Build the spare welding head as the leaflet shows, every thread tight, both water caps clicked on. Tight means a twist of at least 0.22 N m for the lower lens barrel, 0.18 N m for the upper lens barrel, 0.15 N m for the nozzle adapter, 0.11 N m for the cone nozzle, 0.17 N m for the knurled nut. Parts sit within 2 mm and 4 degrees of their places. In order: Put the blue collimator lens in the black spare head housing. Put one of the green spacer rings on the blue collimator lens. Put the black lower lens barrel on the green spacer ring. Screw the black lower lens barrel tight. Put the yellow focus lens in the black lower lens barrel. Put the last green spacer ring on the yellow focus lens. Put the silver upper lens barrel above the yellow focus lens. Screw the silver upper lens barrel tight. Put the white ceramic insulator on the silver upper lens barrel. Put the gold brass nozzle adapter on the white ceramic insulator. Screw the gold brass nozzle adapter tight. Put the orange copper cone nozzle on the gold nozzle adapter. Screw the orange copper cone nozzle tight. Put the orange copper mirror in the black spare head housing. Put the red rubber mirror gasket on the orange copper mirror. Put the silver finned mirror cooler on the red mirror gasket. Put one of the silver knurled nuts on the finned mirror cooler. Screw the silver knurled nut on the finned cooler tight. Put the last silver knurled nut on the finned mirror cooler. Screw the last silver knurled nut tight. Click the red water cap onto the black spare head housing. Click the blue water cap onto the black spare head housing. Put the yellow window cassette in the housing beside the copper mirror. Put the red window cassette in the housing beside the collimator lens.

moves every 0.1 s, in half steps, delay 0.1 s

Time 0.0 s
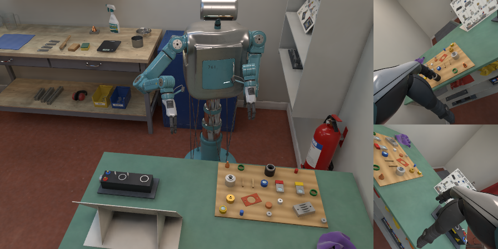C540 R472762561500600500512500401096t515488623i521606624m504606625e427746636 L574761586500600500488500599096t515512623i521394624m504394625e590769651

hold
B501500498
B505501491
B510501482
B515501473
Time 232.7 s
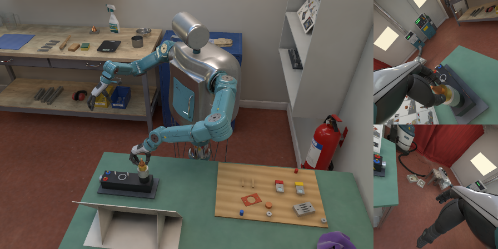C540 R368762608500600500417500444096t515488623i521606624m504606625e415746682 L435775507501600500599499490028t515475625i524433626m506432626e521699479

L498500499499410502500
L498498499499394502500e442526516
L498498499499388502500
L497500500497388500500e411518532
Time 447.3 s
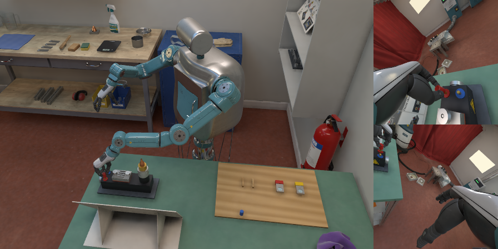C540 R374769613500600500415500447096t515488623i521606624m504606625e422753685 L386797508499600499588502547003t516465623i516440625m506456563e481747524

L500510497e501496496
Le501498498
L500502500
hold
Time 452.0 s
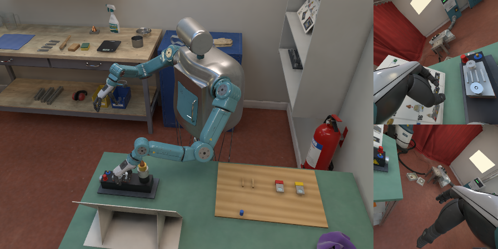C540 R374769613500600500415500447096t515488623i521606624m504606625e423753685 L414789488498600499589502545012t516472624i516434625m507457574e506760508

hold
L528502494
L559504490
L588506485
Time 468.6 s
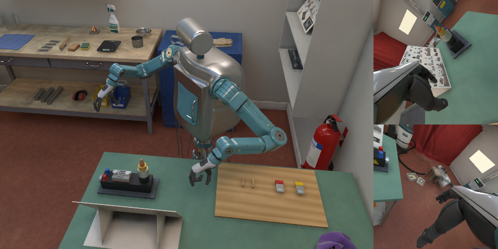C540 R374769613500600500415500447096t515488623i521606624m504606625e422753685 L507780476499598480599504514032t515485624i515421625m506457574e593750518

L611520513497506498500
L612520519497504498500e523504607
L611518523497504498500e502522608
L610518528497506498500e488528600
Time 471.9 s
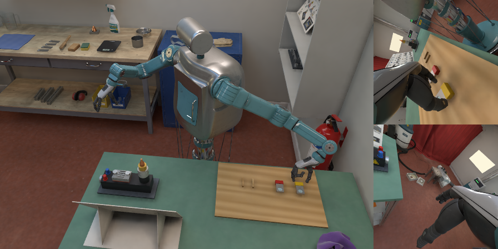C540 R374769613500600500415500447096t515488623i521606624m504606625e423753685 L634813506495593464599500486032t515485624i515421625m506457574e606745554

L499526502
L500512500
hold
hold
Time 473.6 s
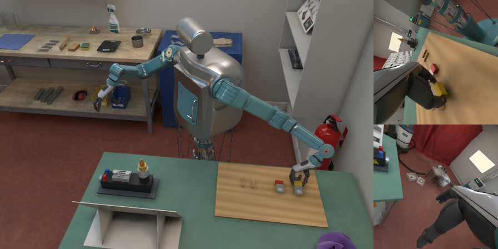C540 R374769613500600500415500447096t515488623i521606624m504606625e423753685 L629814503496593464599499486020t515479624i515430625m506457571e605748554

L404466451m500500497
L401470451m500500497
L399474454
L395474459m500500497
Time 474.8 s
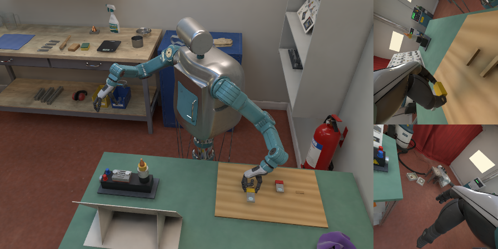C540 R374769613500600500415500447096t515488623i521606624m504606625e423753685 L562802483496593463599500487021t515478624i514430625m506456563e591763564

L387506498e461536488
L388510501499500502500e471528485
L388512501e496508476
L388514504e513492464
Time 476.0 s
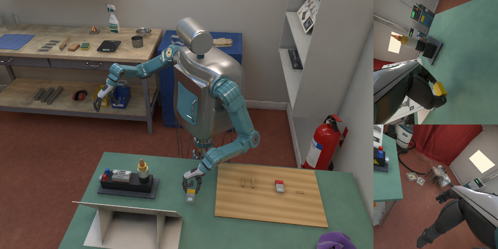C540 R374769613500600500415500447096t515488623i521606624m504606625e423753685 L492809490495592462599500487021t515478624i514430625m506456563e571778549

hold
hold
hold
Lt500474493m500499499
Le514494488
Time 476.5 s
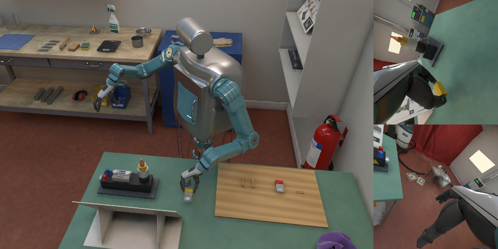C540 R374769613500600500415500447096t515488623i521606624m504606625e423753685 L491809490495592462599500486021t515478624i514430625m506456563e569778548

Le537480463
L501500498e551466444
Le552458437
Le548456436
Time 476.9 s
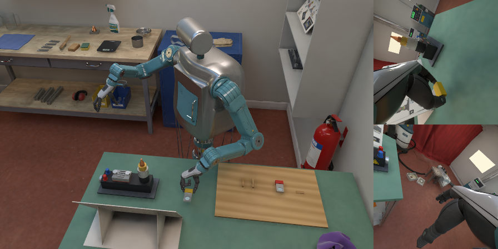C540 R374769613500600500415500447096t515488623i521606624m504606625e422753685 L491809490495592462599500487021t513478624i514430625m506455563e576774541

Le540454435
Lt503474493e533450435
Le528448435
Le520446435
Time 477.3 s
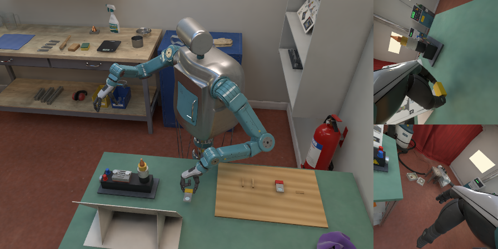C540 R374769613500600500415500447096t515488623i521606624m504606625e422753685 L491809490495592462599500487021t513478624i514430625m506455563e584765527

Le512456449
hold
hold
L498498506
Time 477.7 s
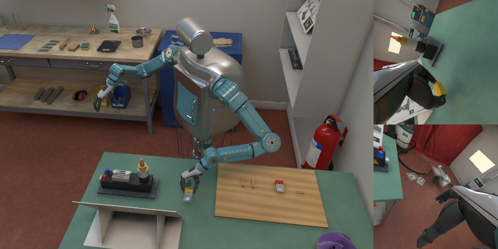C540 R374769613500600500415500447096t515488623i521606624m504606625e423753685 L491809490495592462599500487021t514478624i514430625m506455563e587756517

L486496525
L472494546
L457490568497500500500
L446486582
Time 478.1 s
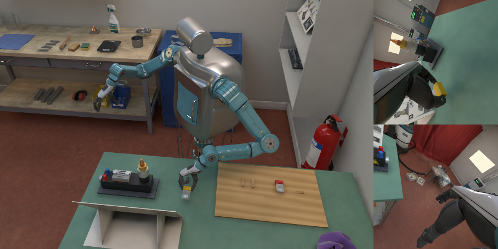C540 R374769613500600500415500447096t515488623i521606624m504606625e423753685 L488809495495592462599500487021t514478624i514430625m506455563e585760520

L438484589
L434486588
L431486583
L427484578
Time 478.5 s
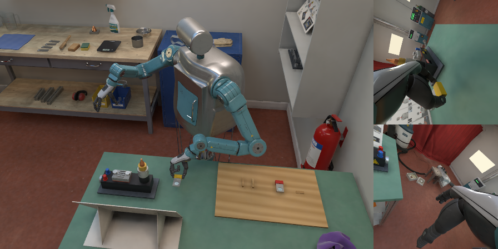C540 R374769613500600500415500447096t515488623i521606624m504606625e422753685 L476806513495592461599500487021t514478624i514430625m506455563e573773529

L421484573
L416486566
L409486558e395522525
L404486549t504474493e390506488
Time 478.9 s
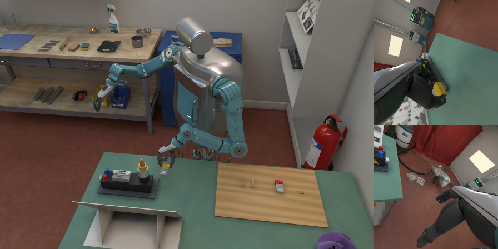C540 R374769613500600500415500447096t515488623i521606624m504606625e422753685 L459803529495592461599500487021t514478624i514430625m506455563e552782538

L399488535e389492460
L398494524499502502500e390480450
L395508517e396470452
L396520513e405466469
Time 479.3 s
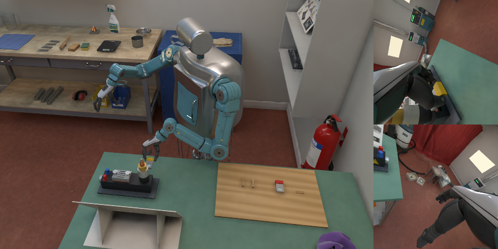C540 R374769613500600500415500447096t515488623i521606624m504606625e422753685 L438800537495591460599500486021t515478624i514430625m506455563e528781533

L402534505e420472499
L410546501502500501500e434480517
L431546497
L455536496
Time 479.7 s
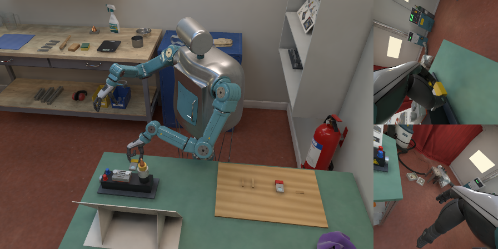C540 R374769613500600500415500447096t515488623i521606624m504606625e423753685 L417807539495591459599499486021t515478624i514430625m506455563e510775531

L480520497
L494508498
hold
hold
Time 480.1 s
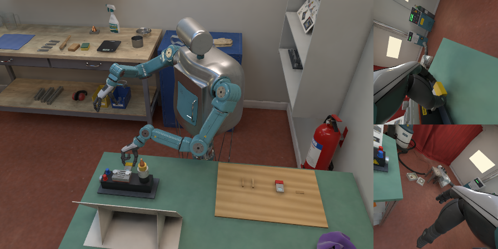C540 R374769613500600500415500447096t515488623i521606624m504606625e423753685 L411812538494591460599500486021t515478624i514430625m506455563e506774533

hold
hold
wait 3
L498498493t501474492
L495498486
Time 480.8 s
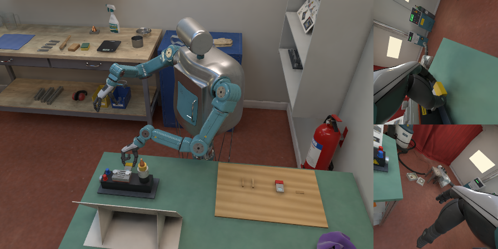C540 R374769613500600500415500447096t515488623i521606624m504606625e423753685 L411812538494592460599500486021t515478624i514430625m506455563e506774533

L495498481
L496498482
L498498486
L497500488
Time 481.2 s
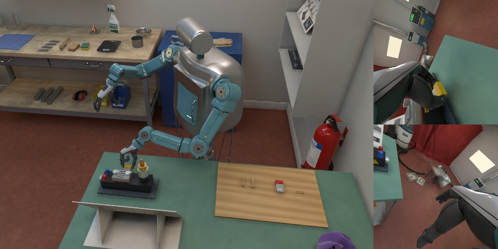C540 R374769613500600500415500447096t515488623i521606624m504606625e423753685 L410812535494592460599500486021t515478624i515430625m506455563e506773531

L497500488
hold
hold
L500500497
L502500504
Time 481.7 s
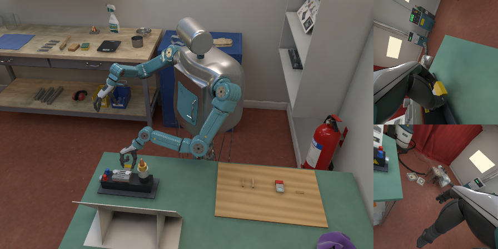C540 R374769613500600500415500447096t515488623i521606624m504606625e423753685 L410811534494592461599500486021t516478624i515430625m506455563e506773531

L503500510
L502500514
L500500513
hold
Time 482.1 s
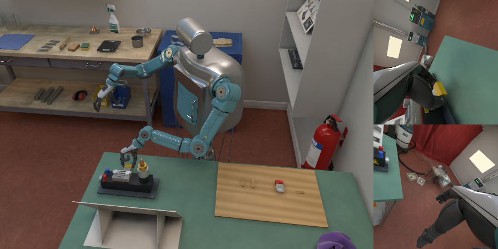C540 R374769613500600500415500447096t515488623i521606624m504606625e422753685 L410811536494591460599500486021t514478624i515429625m506455563e506773532

hold
hold
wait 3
L502502494
L503502490
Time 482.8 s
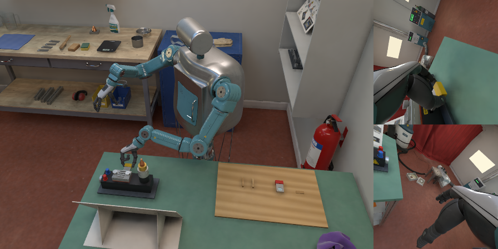C540 R374769613500600500415500447096t515488623i521606624m504606625e423753685 L410812537494591460599500486021t514478624i515429625m506455563e506773532

L501500488
L499500489
L499500489
L499500489
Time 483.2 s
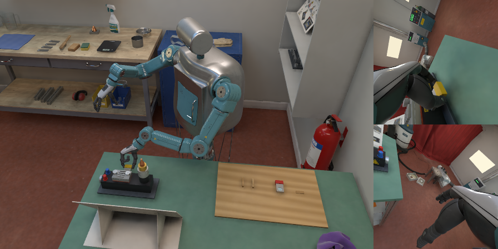C540 R374769613500600500415500447096t515488623i521606624m504606625e423753685 L410812535494592460599500486021t515478624i515429625m506455563e506773531

L499500489
hold
hold
L500502497
L502502504
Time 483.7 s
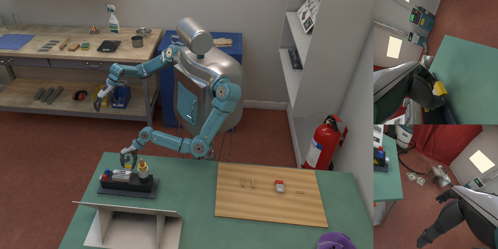C540 R374769613500600500415500447096t515488623i521606624m504606625e423753685 L410812534494592461599500486021t516478624i515430625m506455563e506773531

L503502510
L502500514
L501498511
hold
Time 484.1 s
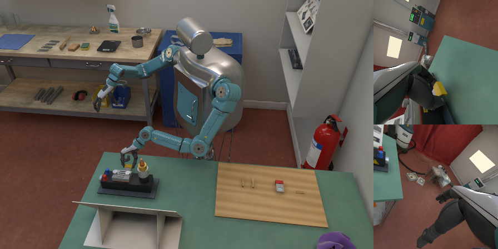C540 R374769613500600500415500447096t515488623i521606624m504606625e422753685 L410812536494591460599500486021t515478624i515429625m506455563e506774532

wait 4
L500500500
hold
hold
L500498497
L499496492
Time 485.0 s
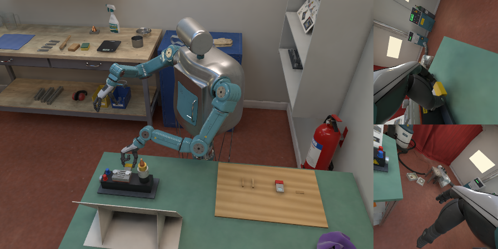C540 R374769613500600500415500447096t515488623i521606624m504606625e423753685 L411812537494591460599500486021t514478624i515429625m506455563e506774532

L499496489
L499498489
L499498489
L499500489
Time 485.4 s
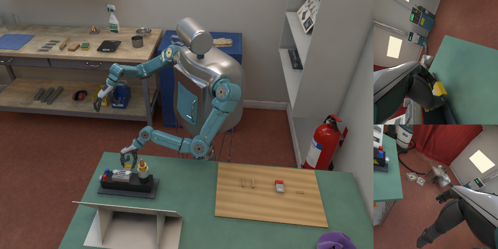C540 R374769613500600500415500447096t515488623i521606624m504606625e423753685 L410811535494592460599500486021t514478624i515429625m506455563e506773531

hold
L500500497
hold
hold
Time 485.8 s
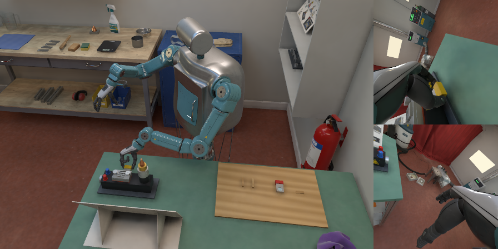C540 R374769613500600500415500447096t515488623i521606624m504606625e423753685 L410811533494591460599500486021t514478624i515429625m506455563e506773531

L497500490498498499500
L496500476498498496500
L493500467498498496500
L493500464
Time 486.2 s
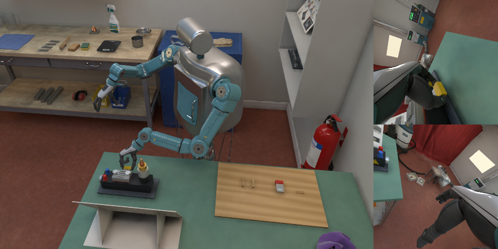C540 R374769613500600500415500447096t515488623i521606624m504606625e423753685 L410811531496591459599499487021t514478624i515429625m506455563e505772530

L495500468
L496500472
L497500478
L498498483
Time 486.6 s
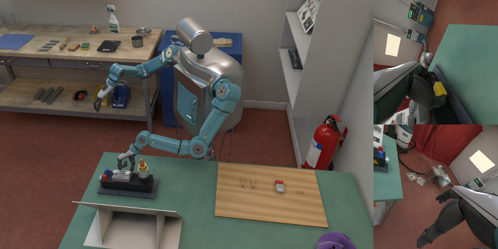C540 R374769613500600500415500447096t515488623i521606624m504606625e423753685 L409811524497591459599498488021t514478624i514429625m506455563e504771527

L499500492
L499500492
hold
hold
L499500489
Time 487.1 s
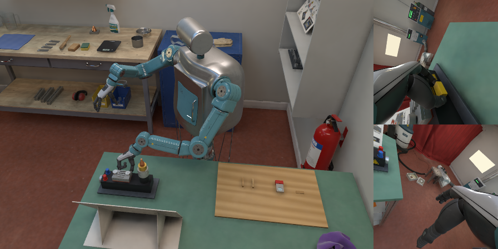C540 R374769613500600500415500447096t515488623i521606624m504606625e423753685 L408811522497591459599498487021t515478624i515430625m506455563e504770526

L498500486
L498500486
L498500486
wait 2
L499500482t498474492i503524493
L497500478
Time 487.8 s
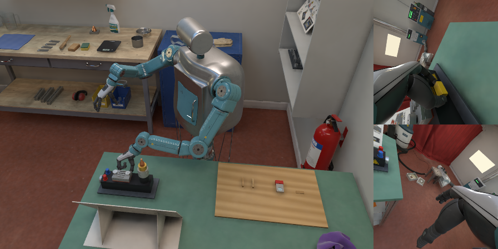C540 R374769613500600500415500447096t515488623i521606624m504606625e423753685 L408811522497591460599498487021t516478624i515430625m506455563e504770526

L497500478
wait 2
L499502482t498486497i501512497
L499502484t499500500i500501500
Lt500501500i500499500
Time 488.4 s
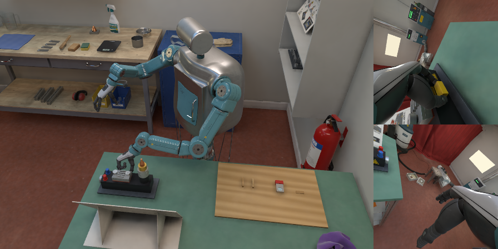C540 R374769613500600500415500447096t515488623i521606624m504606625e423753685 L408811522497591460599498487022t517479624i516430625m506455563e504770526

L499502484t499501500i499498500
Lt499501500i499497500
Lt499501499i499496500
Lt498504500i498491501m500501504
Lt498504500i498489501m500502507
